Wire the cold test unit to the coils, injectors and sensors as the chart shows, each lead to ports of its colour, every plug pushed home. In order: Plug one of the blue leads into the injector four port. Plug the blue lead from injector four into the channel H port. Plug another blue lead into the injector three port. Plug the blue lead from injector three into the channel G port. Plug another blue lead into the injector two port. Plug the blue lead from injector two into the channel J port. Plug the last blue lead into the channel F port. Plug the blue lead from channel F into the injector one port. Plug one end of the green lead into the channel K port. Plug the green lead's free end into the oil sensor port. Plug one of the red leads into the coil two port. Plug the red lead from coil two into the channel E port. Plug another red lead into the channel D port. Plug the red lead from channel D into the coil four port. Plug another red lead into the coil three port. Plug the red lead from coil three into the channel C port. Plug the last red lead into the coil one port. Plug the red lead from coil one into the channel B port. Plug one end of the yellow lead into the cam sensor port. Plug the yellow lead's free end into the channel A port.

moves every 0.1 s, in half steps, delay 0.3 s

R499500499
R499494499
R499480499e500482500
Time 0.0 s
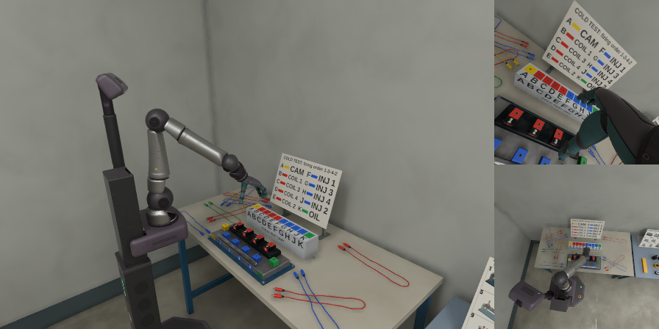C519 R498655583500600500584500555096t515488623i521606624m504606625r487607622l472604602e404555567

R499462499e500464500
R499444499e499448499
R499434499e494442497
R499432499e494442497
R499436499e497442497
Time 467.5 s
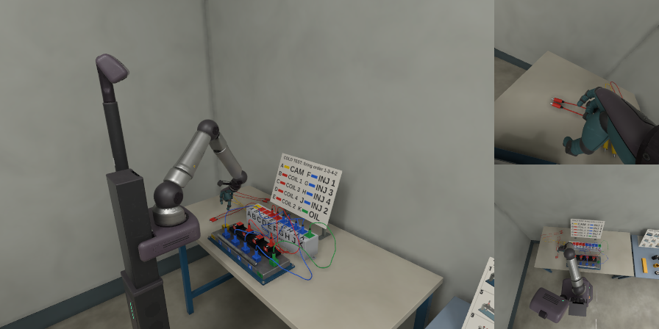C519 R457698651480597489448499585045t515506621i515588622m506543574r490540566l479539559e452580596

R456562555479478521500
R462552536484482515500
R473538516
R482524502496494504500
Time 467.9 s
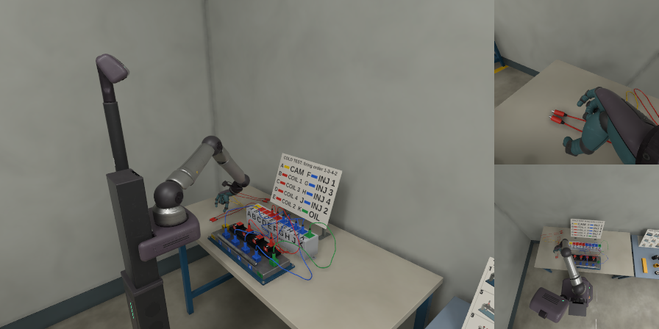C519 R449708663467590473435499576045t515506621i515588622m506543574r490540566l479539559e452603608

R490512496
hold
R497502497
hold
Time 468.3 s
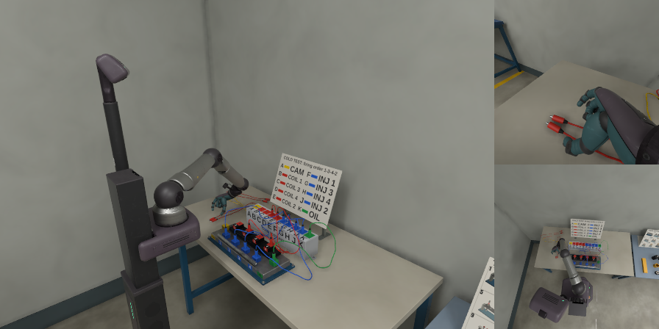C519 R445714666464587465431500572045t515506621i515588622m506543574r490540566l479539559e451612610

hold
hold
R491496498504500504500
R481494497509500508500
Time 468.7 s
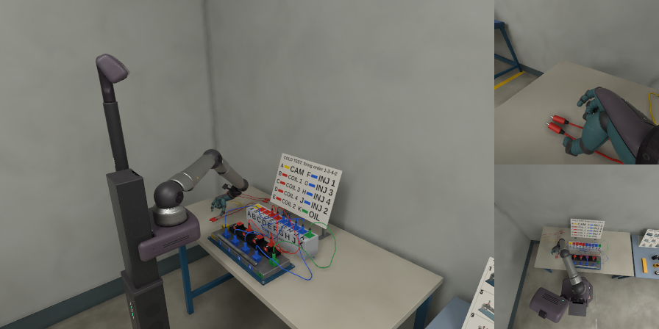C519 R444715666464587465430500572045t515506621i515588622m506543574r490540566l479539559e451613610

R464490495517500517500
R453490493524498524500
R450496493526498525500
R456504493522498520500
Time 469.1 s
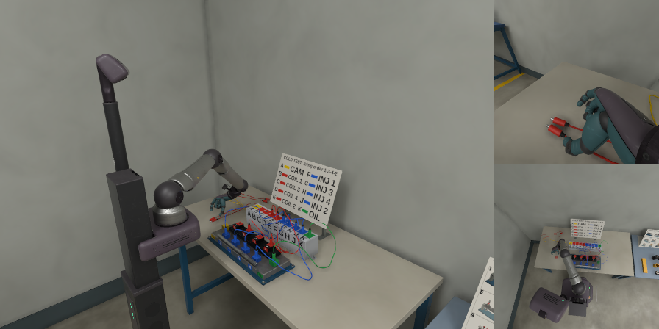C519 R442715666461586469430494572045t515506621i515588622m506543574r490540566l479539559e452612610

R468512493515500513500
R481516491
R495516490
R501514490
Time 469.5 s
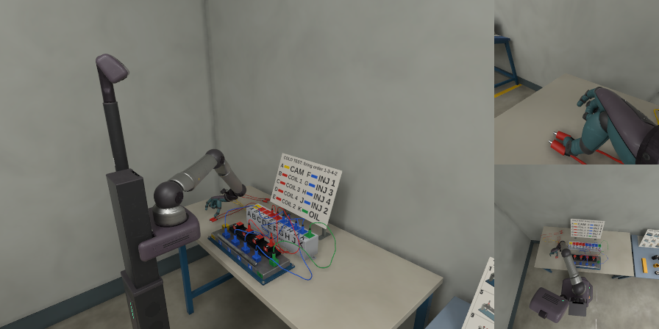C519 R434715666451584479431478569045t515506621i515588622m506543574r490540566l479539559e454613609

R506510490501500501500
R510510485
R516508479e518508492
R523506475t502499500
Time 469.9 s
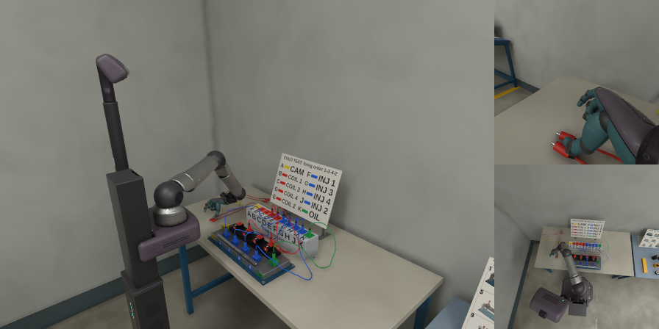C519 R434718665450584480432476569045t515506621i515588622m506543574r490540566l479539559e455615608

R527502470
R528500469
R524500473
R519498479t498502498i500496494
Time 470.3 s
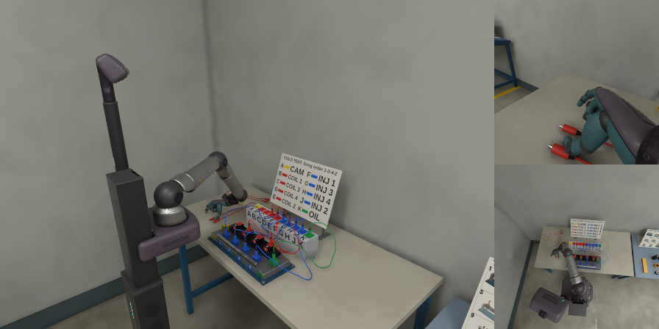C519 R437719662449584480432475569045t516505622i515588622m506543574r490540566l479539559e458615607

R506498490t499510491i501488485
R496496499t500513486i501489487
R490496505t501510488i501491492
R489498509t501508493i501491498
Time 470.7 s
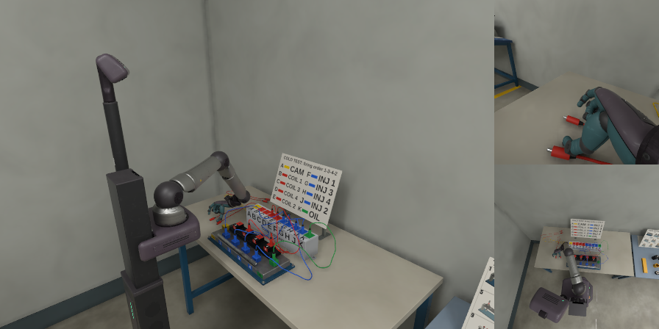C519 R440719658449584480432475569038t515509618i515581615m506543574r490540566l479539559e460614606

R492500506499500499500t501506498i501495500
R495504503496500496500t500503499i500495500
R494506500493500493500t500501500i500497500
R496508499491500489500
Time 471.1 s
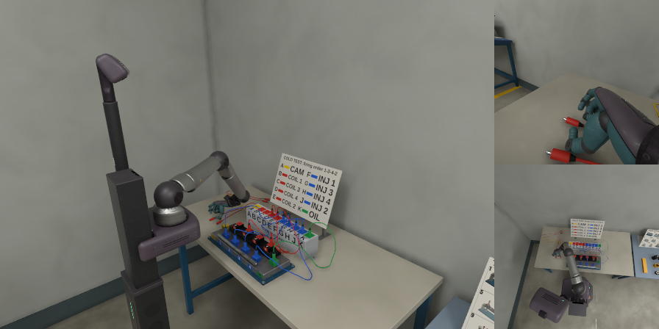C519 R439719660449584480432475569019t517522606i517569608m506543574r490540566l479539559e459615606

R494510497488500487500t500503500i500499500
R493512499486500485500t500502500
R493514499485500484500t500503499i500497499m500500499r500500499l500500499
R493516499485500484500t501502500i500499500m500501500r500500501l500501500
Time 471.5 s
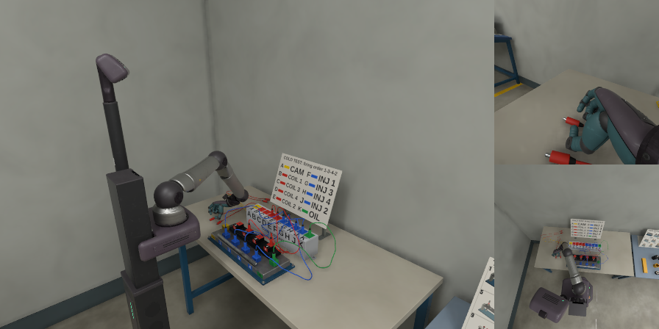C519 R438720660454585476431482570016t517524606i517567608m506543574r490540566l479539559e456614608

R494518497485500484500t501502499i501498499m500500499r500500499
R494518497488500487500t501501500i500501500m500500501r500500501l500500501
R496518496491500489500
R496514496t500500501
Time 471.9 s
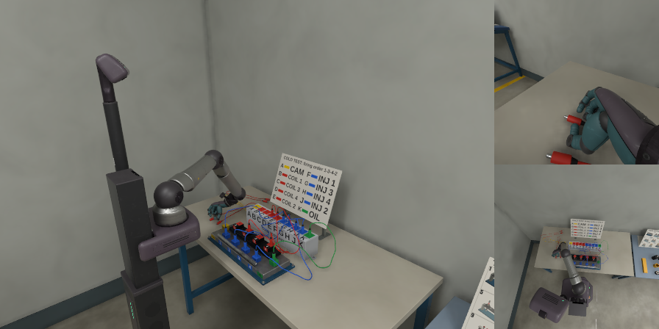C519 R437723660461586468430494571013t517527606i518565607m506544574r490540566l479540559e451614610

hold
R500504497500500500500
hold
Rt499505500i500496500
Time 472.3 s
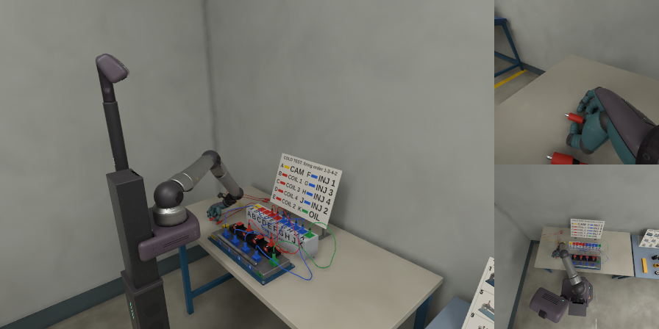C519 R437726660465587465430500571012t518528606i518566607m506543575r490540567l479539560e449615612

hold
Ri500496500
Ri500496500
Ri500496500
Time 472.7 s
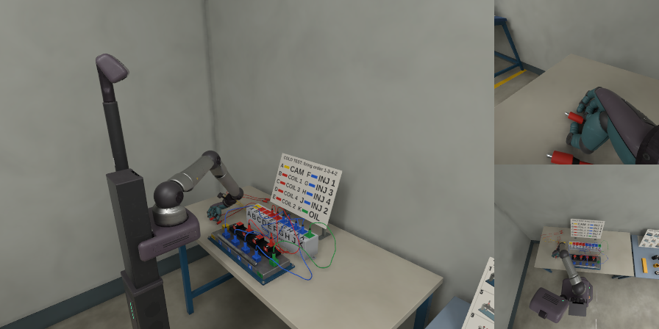C519 R437726660465587465430500571008t518531606i518563607m507543575r490540567l479539560e449615612

Rt499502500i500496500
Rt499497500i500496500
Rt500502499i501498499m500500499r500500499
Rt501510495i502492495m500500497r500500497l500500498
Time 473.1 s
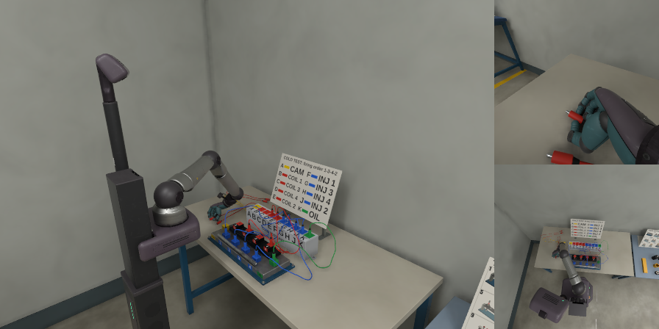C519 R437726660465587465430500571004t518532606i518559607m507543575r490540567l479539560e449615612

Rt502518491i503487491l501500497
Rt502518491i503485491m500500497r500500497
R500494497t501514494i502488494m500500497r500500497l501501497
R500488497t501511495i502489495m500500497r500500497
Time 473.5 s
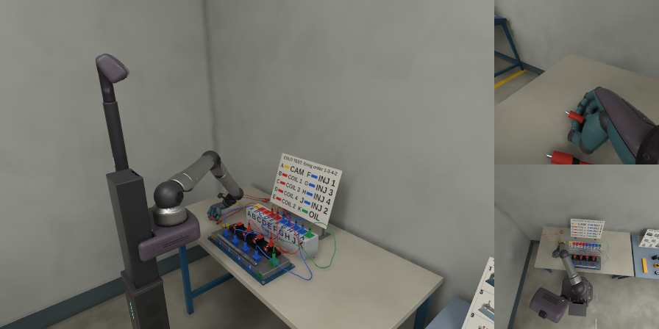C519 R437726660465587465430500571001t518534605i519557606m507544572r490540564l479539558e449615612

R500476497t501507498i501492497m500500497r500500497l500500498
R500464497i500492496m500500497r500500497l500500498
R500454497m500500497l500500498e500464494
R499448499m500500497r500501497l500501498e500458492
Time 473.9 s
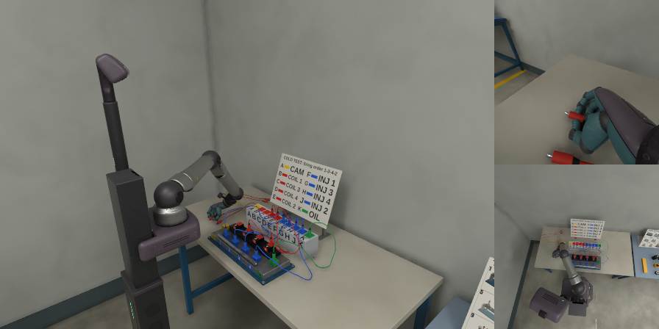C519 R437725659464587465430500571001t518535605i519558608m507544568r490540561l479540555e449614611

R500454497
R500464497m500501498l500501498
R500478497r499501499
hold
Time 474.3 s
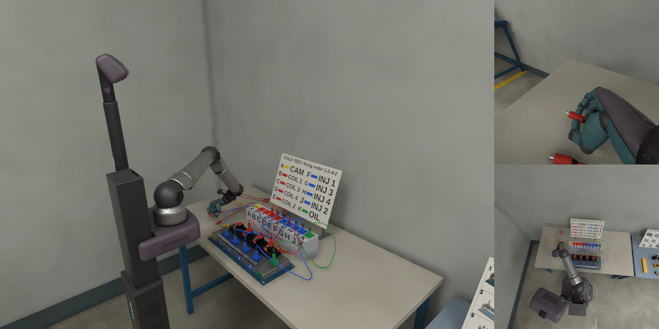C519 R437718660465587465430500571001t518534606i518558608m507544565r491541557l479541552e449607610

hold
Rm500501499r500502499l500501500
hold
hold
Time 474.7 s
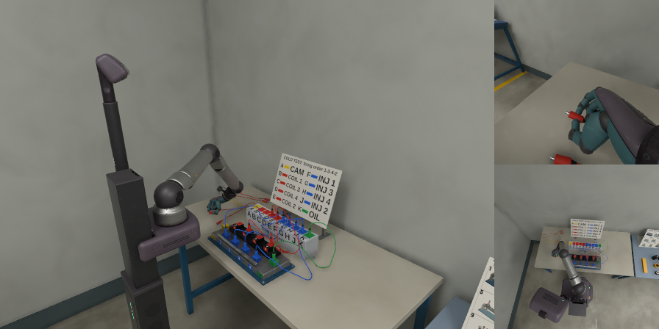C519 R437715659464587465430500571002t518534606i518558608m507545563r490542556l478541551e448605610

R500490497
R501480496
R506466490504502498500
R513454479510502495500
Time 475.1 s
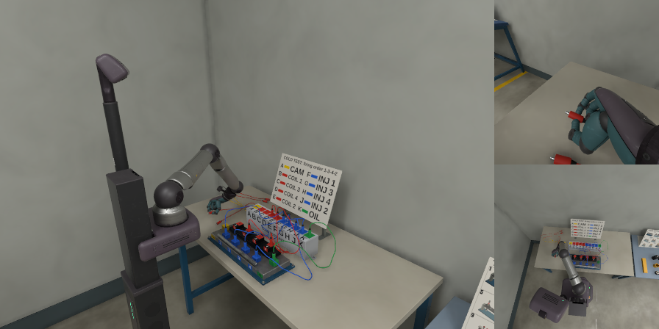C519 R437715659464587465430500571002t518534606i518558608m507546562r490543556l478542551e448605610

R526444465516506491500
R537438453523506486500
R546438442527508481500
R552440436530508478500t501508496i502491495
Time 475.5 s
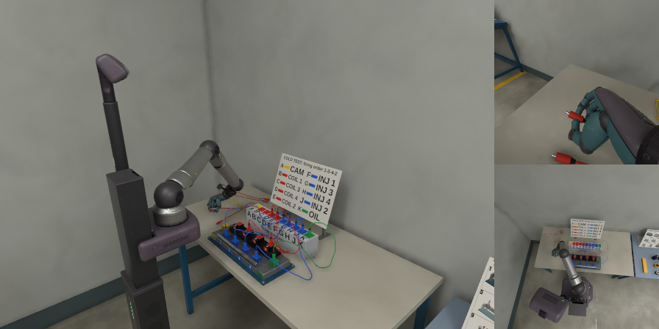C519 R439709657466589469431498572002t518534606i518558608m507546562r490543556l478542551e449597607

R553444432530508476500t501510495i502489494e519402428
R554448430528510474500t502512494i503488493
R554452430527510473500t502514493i503486491
R554454430525510472500t502515492i501485490
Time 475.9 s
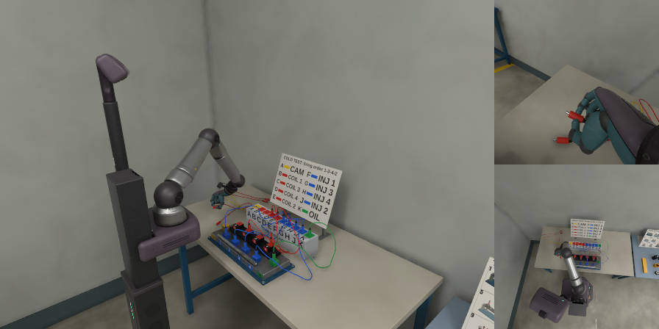C519 R447700649475596485434494575002t518534606i518558608m507546562r490543556l478542551e451581598

R553458432524508470500t504517491i498484489
R551460430524508470500
R551464430522508469500
R551466430522510469500
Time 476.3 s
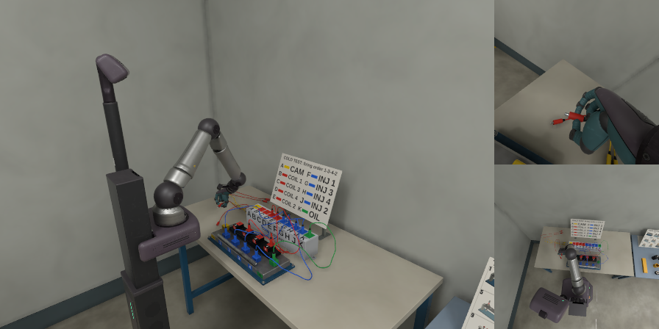C519 R455693640488599499437493577001t517535605i519557607m507546562r490543556l478542551e453571589

R551468430521510468500t503515492i503485491
R550468429521510468500t503513493i503487492
R551468428519510466500t502511494i502489493
R551470428516510466500t502509496i502490494l500500499
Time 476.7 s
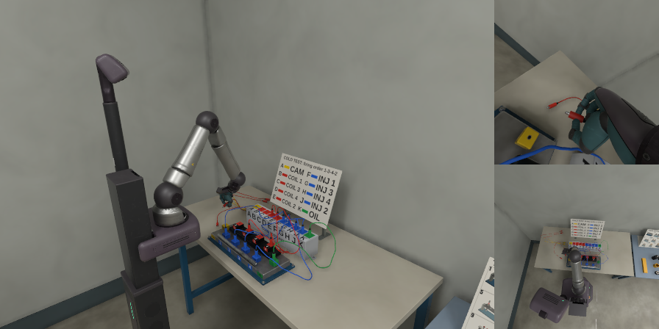C519 R466687629507599514440493580001t518535606i519557607m507546562r490543556l478542551e454559574

R552470426516508466500t502508497i502492495
R552470426515508465500
R554470425515508465500t501507497i501493496
R554472425514510464500
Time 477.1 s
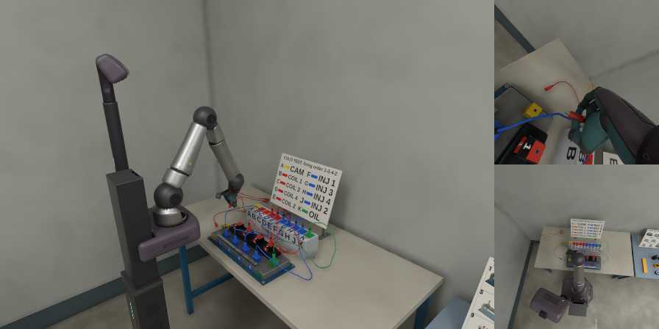C519 R473683620524595522443495582002t518534606i518557607m507546562r490543556l478542551e453554566

R554474425514508464500
R554476425512508465500l501500501
R552480426512508465500
R552484426514508467500
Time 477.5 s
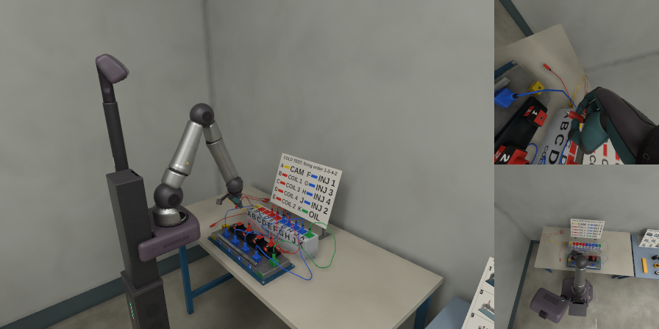C519 R484677607544585528447499585002t519534606i518558607m507546562r490543556l478542550e451549557

R550490429514506467500
R550498429515506468500
R547506432515506468500
R544514435517506469500
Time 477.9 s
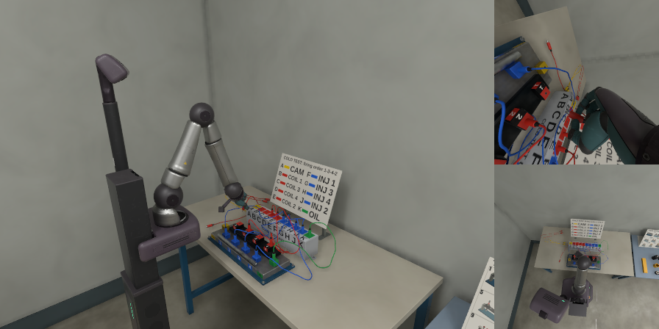C519 R492674597559575532450502587002t519534606i518558607m507546562r490543556l478542551e452549554

R545522438515504471500
R542528441517504472500
R539536444518502473500
R535542448518502476500
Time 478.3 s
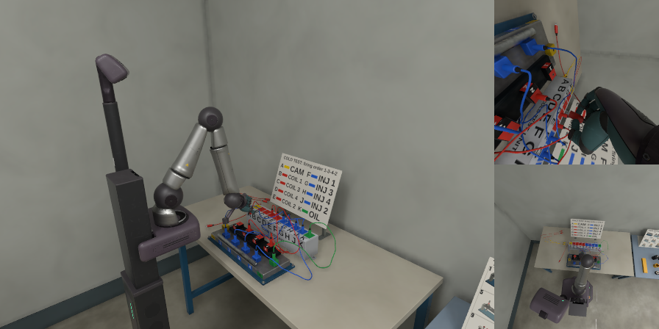C519 R501675586572559536453503588002t518534606i518558607m507546562r490543556l478542551e464555552

R527550457516502479500
R519554466512502484500
R510552480
R505544488505500494500
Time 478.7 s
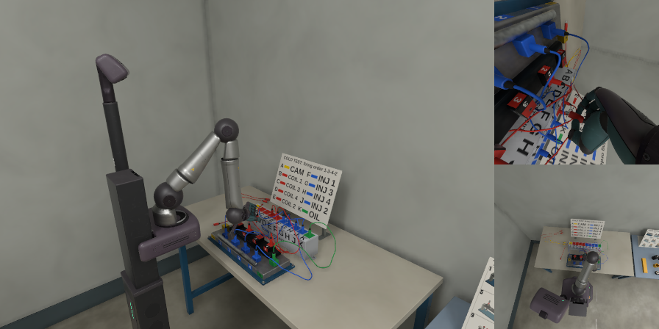C519 R508681578580545540455501589002t518534606i518558607m507546562r490543556l478542551e479568548

R500530494
R499518499501500499500
R499508499
hold
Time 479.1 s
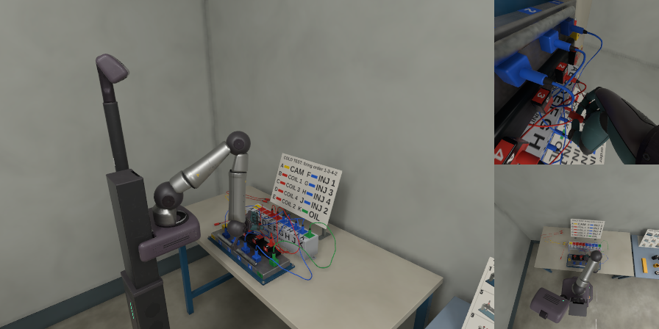C519 R509688575582540541455500589002t518534606i518558607m507546562r490543556l478542551e487577547

hold
hold
R499508499
R499518499
R499524499
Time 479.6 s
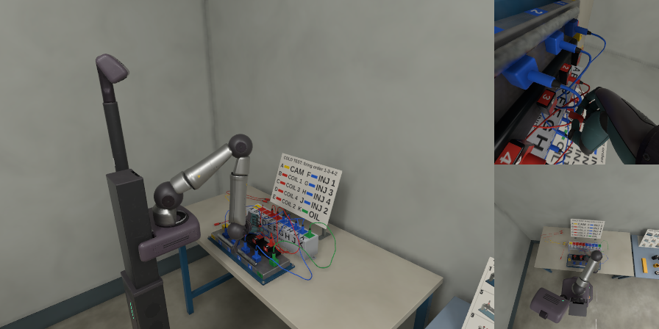C519 R509690575582540541455500589002t518534606i518558607m507546562r490543556l478542551e489580546

R500526497
R500524497
R499522499
R497516500
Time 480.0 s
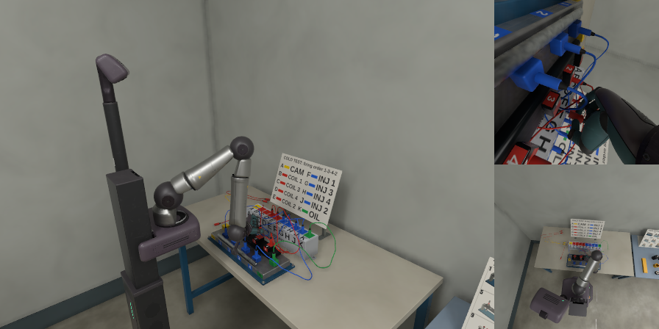C519 R509693575582540541455500589002t518534606i518558607m507546562r490543556l478542551e490584546

R496508502
R493502505
R491500510
R487500515
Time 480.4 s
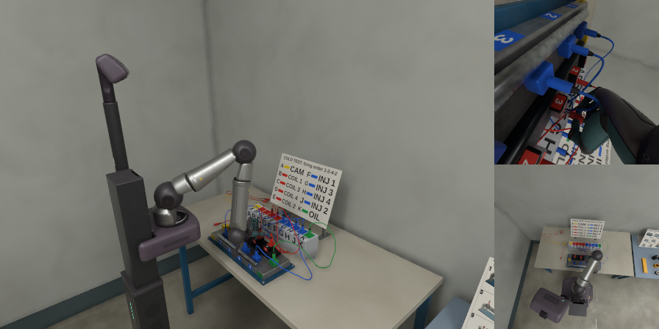C519 R510696575582540541455500589002t518534606i518558607m507546562r490543556l478542551e492587546

R485500516
R488498513t500509496i502491496
R492498509
R500498500
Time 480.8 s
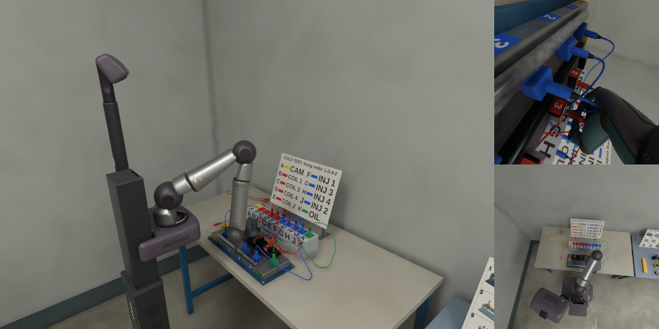C519 R508696577582540541455500589002t518534606i518558607m507546562r490543556l478542551e492587547

R506498490
R510498482
R510496480
R509484484
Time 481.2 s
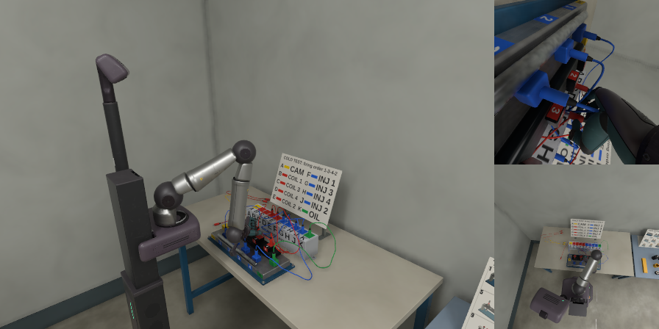C519 R508696578582540541455500589002t517534606i519558608m507546562r490543556l478542551e492587548

R504476490
R501484496
R500502497
R499514499
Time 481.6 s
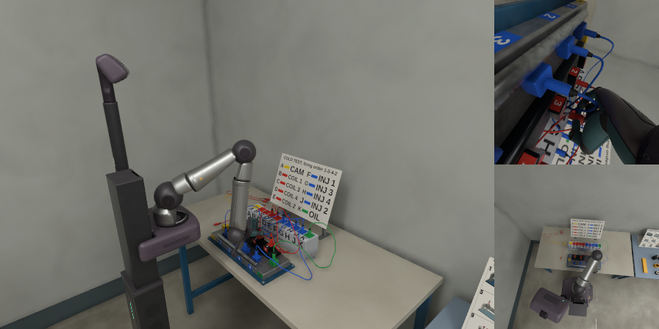C519 R509695575582540541455500589002t517534606i519558608m507546562r490543556l478542551e491585547

R499518499
R499516499
R499514499
R497510500494500497500
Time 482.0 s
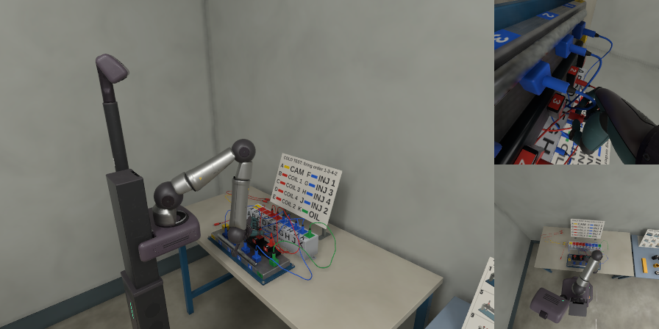C519 R509696575582540541455500589002t517535606i519558608m507546562r490543556l478542551e492586547

R496506499490500496500t502510496i501490495
R494506500485500492500t503512495i502488493
R496504499485500492500t503513494i502486492
R497508495t504514493i500485491
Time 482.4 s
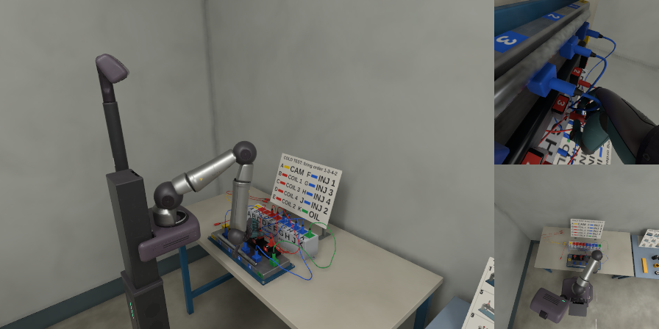C519 R509697575582540540455502589002t515535605i519558608m507546562r490543556l478542551e492587547

R498506496499500499500t505516491i498484490
R498506496t506518490i502482488
hold
hold
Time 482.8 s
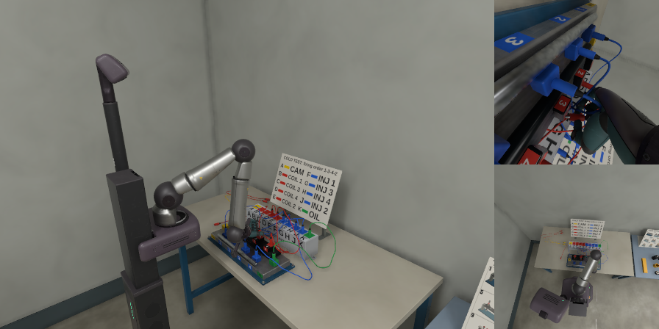C519 R509698575584540538455509589001t513536605i518557608m507546562r490543556l478542551e491587549

hold
R499496499499500499500
R497486500497500497500
R497474500496500496500
